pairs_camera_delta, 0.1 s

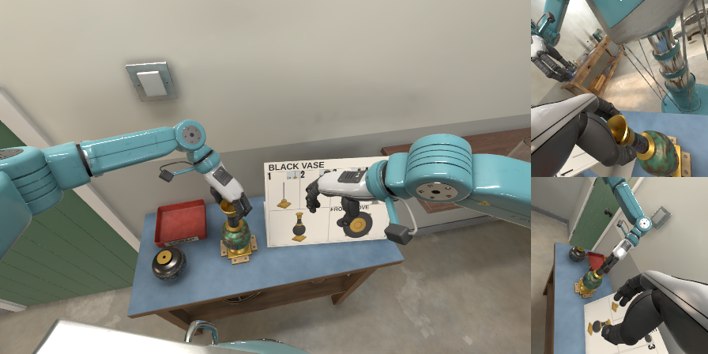R 130 76 476, 0 65 76, -77 -48 41, 45, tips 15 16 124, 24 77 125, 7 77 125. L -92 87 613, 0 65 76, -86 -38 33, 40, tips 15 -19 125, 24 -74 125, 7 -74 125. Base. Camera 1494, 0 -66 -75

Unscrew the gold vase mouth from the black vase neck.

R: position x=+0 y=+0 z=+0 rotation rx=+0.0 ry=+0.0 rz=+0.0 grip=+1 thumb thumb_x=+0 thumb_y=-1 thumb_z=+0 index index_x=+0 index_y=+0 index_z=+0 middle middle_x=+0 middle_y=-1 middle_z=+0 | L: position x=+1 y=+0 z=+0 rotation rx=+0.0 ry=+16.8 rz=+20.2 grip=-1 thumb thumb_x=+0 thumb_y=+0 thumb_z=+0 index index_x=+0 index_y=+0 index_z=+0 middle middle_x=+0 middle_y=+0 middle_z=+0 | base forward=+0 left=+0 turn_left=+0.0
